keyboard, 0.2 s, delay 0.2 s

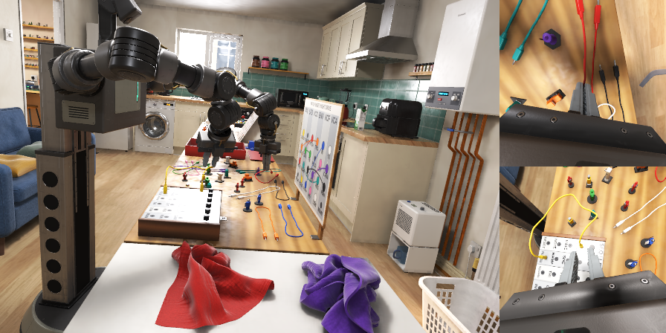R -106 257 1076, -21 82 54, 93 -1 37, 19. L 109 352 1481, 6 100 5, 86 -2 -52, 2. Base. Camera 1215, 2 23 97, 100 -10 0

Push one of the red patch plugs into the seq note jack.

R> d12 r14 w12 i5 e5 j1 z40 L> d13 r39 w19 i3 e7 l4 x2
